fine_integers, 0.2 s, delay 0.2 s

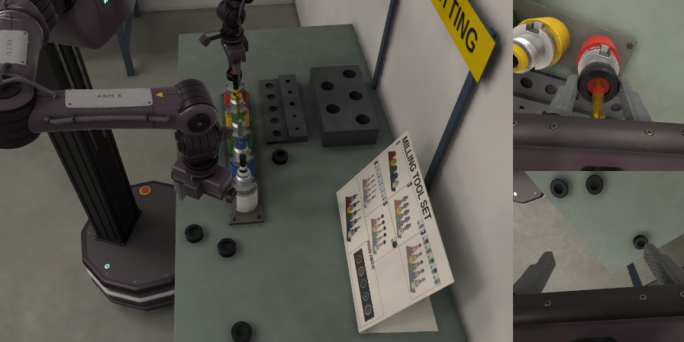R 453 -358 311, -1 0 -100, 98 -20 -1, 110. L 333 249 162, 0 0 -100, -55 84 0, 49. Base. Camera 718 -923 1174, -16 61 -78, 97 25 -1
45344,-35848,31110,-24313,-19821,121,11000,33343,24872,16200,8994,-30100,-6,4916,0,0,0

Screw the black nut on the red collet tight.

45344,-35838,31110,-24317,-19826,135,11000,33307,24875,16156,-1646,-31363,-12,3878,-4,8,3
